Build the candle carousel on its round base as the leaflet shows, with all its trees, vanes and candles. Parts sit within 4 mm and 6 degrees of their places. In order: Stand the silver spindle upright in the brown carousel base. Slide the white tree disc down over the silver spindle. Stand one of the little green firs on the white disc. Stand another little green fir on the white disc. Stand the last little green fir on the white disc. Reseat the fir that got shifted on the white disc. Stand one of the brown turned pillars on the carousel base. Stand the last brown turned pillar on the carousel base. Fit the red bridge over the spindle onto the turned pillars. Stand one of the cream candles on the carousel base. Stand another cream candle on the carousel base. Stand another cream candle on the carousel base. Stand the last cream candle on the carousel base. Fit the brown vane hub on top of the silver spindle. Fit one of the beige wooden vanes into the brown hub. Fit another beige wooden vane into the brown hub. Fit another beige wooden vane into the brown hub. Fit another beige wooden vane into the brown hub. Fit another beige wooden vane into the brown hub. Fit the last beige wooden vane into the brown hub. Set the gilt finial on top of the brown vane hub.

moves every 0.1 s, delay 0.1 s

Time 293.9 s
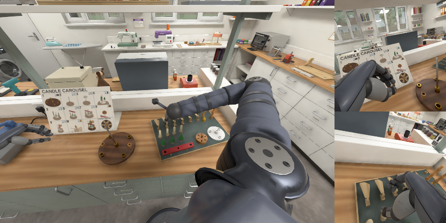C543 R502627369467594511541503591047t515516625i524578626m506578625r490540566l479539560e584557339 L367606322553578534501540408005t515463625i521443626m504443626r488443622l472440609e381582217 E459543

R552499503500513498500
R552499499500512498500
R551499494500512499500
R551499491500512499500
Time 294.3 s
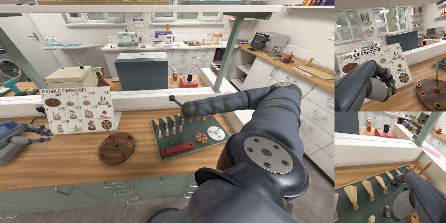C543 R525626371472595517558503582047t515516625i524578626m506578625r490540566l479539560e599556327 L367606322553578534501540408005t515463625i521443626m504443626r488443622l472440609e381582217 E459543

R551499488500512499500e528500461 Le500500501
R551499486500512499500
R550500485499512499500
R550502485499512498500
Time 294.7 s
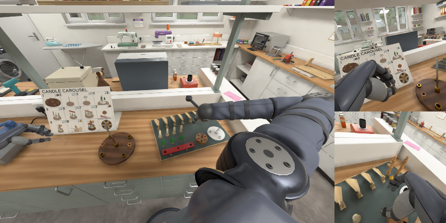C543 R547626367476595522572502570047t515516625i524578626m506578625r490540566l479539560e612555310 L367606322553577534500540409005t515463625i521443626m504443626r488443622l472440609e381582217 E459543

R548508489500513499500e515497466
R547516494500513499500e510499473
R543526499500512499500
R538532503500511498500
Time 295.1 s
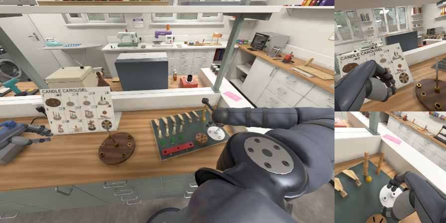C543 R569630362482595525583501555047t515516625i524578626m506578625r490540566l479539560e618553295 L367606322553577535500540409005t515463625i521443626m504443626r488443622l472440609e381582218 E459543

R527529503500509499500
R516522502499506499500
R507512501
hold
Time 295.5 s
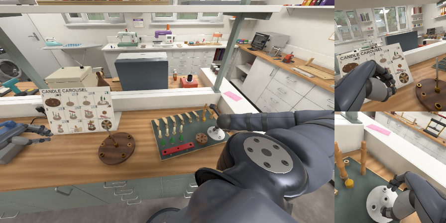C543 R581642363487596526590500544047t515516625i524578626m506578625r490540566l479539560e618554296 L367606322553578534500540408005t515463625i521443626m504443626r488443622l472440609e381582217 E459543

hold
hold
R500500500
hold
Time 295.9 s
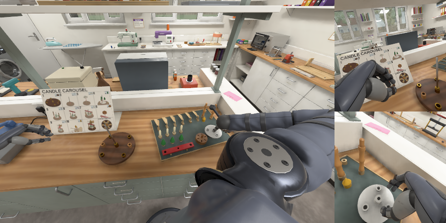C543 R582643363487596526590500543047t515516625i524578626m506578625r490540566l479539560e617554297 L367606322553578534501540409005t515463625i521443626m504443626r488443622l472440609e381582217 E459543

R499499501500499500500
R497497503500496500500
R495496505501493500500
R494496508501490500500
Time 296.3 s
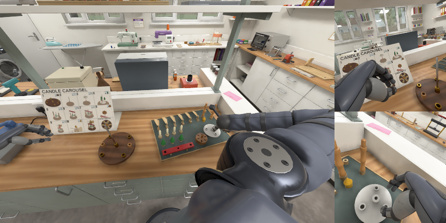C543 R581642364487596526589500546047t515516625i524578626m506578625r490540566l479539560e617554297 L367606322553578534501540408005t515463625i521443626m504443626r488443622l472440609e381582217 E459543

R493497509500489500500
R495501507500491500500
R497504504500495500500
R499504502
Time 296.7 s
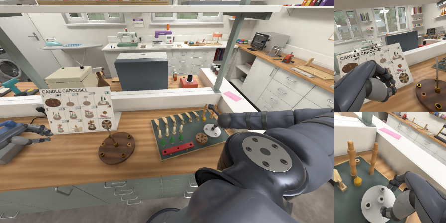C543 R579641367483596524582500558047t515516625i524578626m506578625r490540566l479539560e617553297 L367606322553578534501540408005t515463625i521443626m504443626r488443622l472440609e381582217 E459543

hold
hold
R497500503500499501500
R494500506500498501500
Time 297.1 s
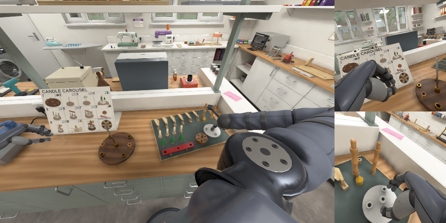C543 R578642368483596524581500559047t515516625i524578626m506578625r490540566l479539560e617553297 L367606322553578534500540408005t515463625i521443626m504443626r488443622l472440609e381582217 E459543

R495500505500498500500
hold
hold
hold
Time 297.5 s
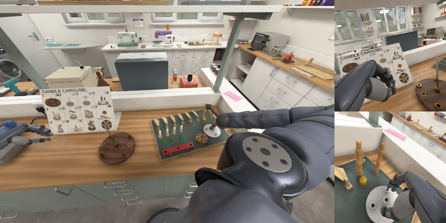C543 R577643369482596523579500561047t515516625i524578626m506578625r490540566l479539560e617553299 L367606322553578534501540408005t515463625i521443626m504443626r488443622l472440609e381582217 E459543

hold
R500505499t500505500i500495500m500496500
R501511498t500506500m500495500e499504504
R501514498t500506500i500495500m500495500e499505506
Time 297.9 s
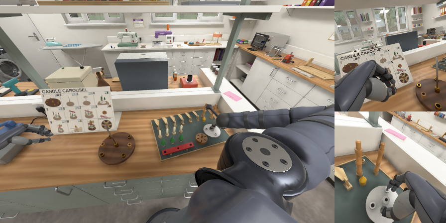C543 R577643369482596523579500561045t515517625i524577626m506577625r490540566l479539560e616553300 L367606322553578534501540409005t515463625i521443626m504443626r488443622l472440609e381582217 E459543

R500512499t500505500i500494500m500495500
R500509500t500505500i500495500m500495500
R500506500t500505500i500494500m500495500
Rt500505500i500494500m500495500
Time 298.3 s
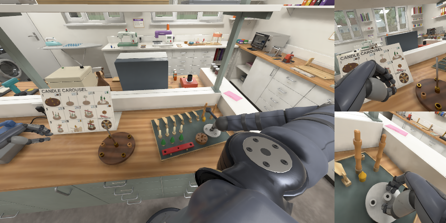C543 R577648369482596523579500561031t515524625i524570626m506570625r490540566l479539560e615554302 L367605322553578534501540408005t515463625i521443626m504443626r488443622l472440609e381582217 E459543

Rt499505500i500494500m500495500
Rt499505500i500494500m500495500
Rt500505500i500494500m500495500
Rt500506500i500498500m500495500
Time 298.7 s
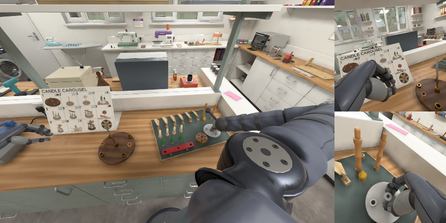C543 R577649369482596523579500561019t515530625i524563626m506564625r490540566l479539560e615554303 L367605322553578534501540408005t515463625i521443626m504443626r488443622l472440609e381582217 E459543

Rt500501499m500495500
Rm500495500
Rt500507498i499494498m500499499
Rt501514497i499493498m500498498r500501498l500500498
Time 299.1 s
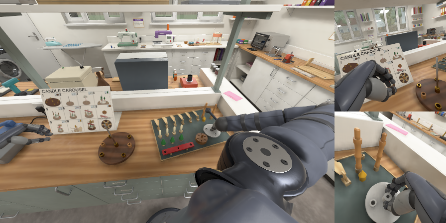C543 R577649369482596523579500561016t515530625i524562626m506559626r490540566l479539560e615554303 L367605322553578534501540408005t515463625i521443626m504443626r488443622l472440609e381582217 E459543

Rt501516496i499493498m500497498r500500497l501500497
R500498500m500496498r500500497
R500495500i499492498m500495498r500500497l501501497
R500490500t503513497r500500497
